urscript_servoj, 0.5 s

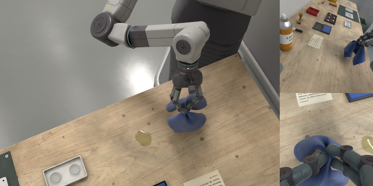R joints 74 14 -62 116 44 -104 140, 568 54 1041, 49 20 -85, 49 -87 8, 0, tips 0 -6 142, 12 9 145, -12 13 146. L joints 14 53 44 112 -79 90 -102, 470 412 1185, 66 -60 -45, -55 -79 26, 126, tips 0 75 145, 12 -74 147, -12 -74 147. Torso joints 210. Camera 999 123 2125, -36 -20 -91, -37 93 -5
servoj([1.2993, 0.2440, -1.0828, 2.0305, 0.7689, -1.8217, 2.4444]) # right
rq_move(255) # right
set_thumb([0.000, -0.006, 0.142]) # right
set_index([0.012, 0.009, 0.145]) # right
set_middle([-0.012, 0.013, 0.146]) # right
servoj([0.2365, 0.9228, 0.7657, 1.9588, -1.3730, 1.5672, -1.7837]) # left
rq_move(0) # left
set_thumb([0.000, 0.075, 0.145]) # left
set_index([0.012, -0.074, 0.147]) # left
set_middle([-0.012, -0.074, 0.147]) # left
set_torso([0.210])

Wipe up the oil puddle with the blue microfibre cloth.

servoj([1.2860, 0.3729, -1.0155, 1.9055, 0.7381, -1.7357, 2.3780]) # right
set_thumb([0.000, 0.011, 0.133]) # right
set_index([0.012, -0.008, 0.137]) # right
set_middle([-0.012, -0.003, 0.138]) # right
servoj([0.2351, 0.9212, 0.7667, 1.9581, -1.3737, 1.5681, -1.7857]) # left
